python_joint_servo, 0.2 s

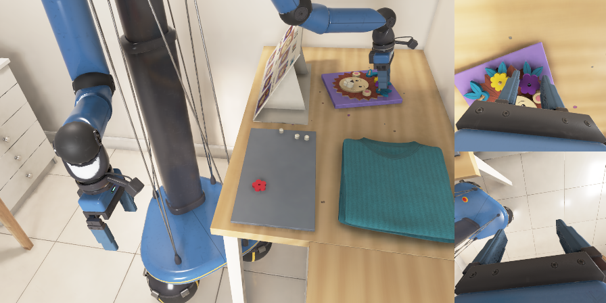R joints 16 -1 110 4 -104 115, 430 -301 176, 9 4 -100, 76 -64 5, 94. L joints 74 23 57 8 -71 136, 251 706 67, 18 11 -98, 53 -85 0, 41. Torso joints 790. Base. Camera 977 -297 794, -67 33 -67, 50 86 -8
right.servo_j([0.278, -0.019, 1.921, 0.063, -1.821, 2.008])
right.gripper.move(0.094)
left.servo_j([1.296, 0.407, 0.994, 0.148, -1.247, 2.366])
left.gripper.move(0.041)
torso.move(0.790)
base.move(0.000, 0.000, 0.000)

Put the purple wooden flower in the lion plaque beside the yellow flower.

left.servo_j([1.298, 0.413, 0.961, 0.150, -1.221, 2.360])
left.gripper.move(0.031)
